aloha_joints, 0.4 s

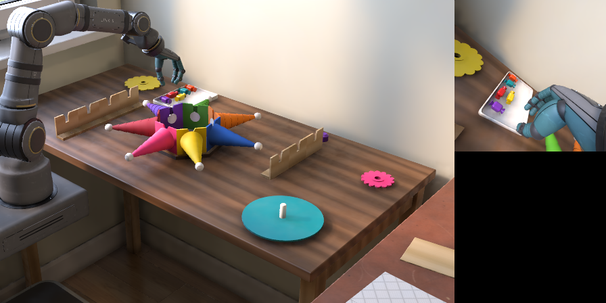R joints -19 12 -22 96 -6 38 16, 552 -18 90, -2 -1 -100, 97 -24 -2, 25, tips 12 21 105, 18 59 106, 3 59 105. Torso joints 307. Base. Camera -764 -1356 844, 68 57 -46, 65 -76 1
[-0.338, 0.204, -0.393, 1.676, -0.098, 0.667, 0.271, 0.31, 0.012, 0.021, 0.105, 0.018, 0.059, 0.106, 0.003, 0.059, 0.105, 0.307, 0.000, 0.000, 0.000]

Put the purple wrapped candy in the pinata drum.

[-0.428, 0.283, -0.410, 1.667, -0.196, 0.615, 0.499, 0.31, 0.012, 0.021, 0.105, 0.018, 0.059, 0.106, 0.003, 0.059, 0.105, 0.307, 0.000, 0.000, 0.000]
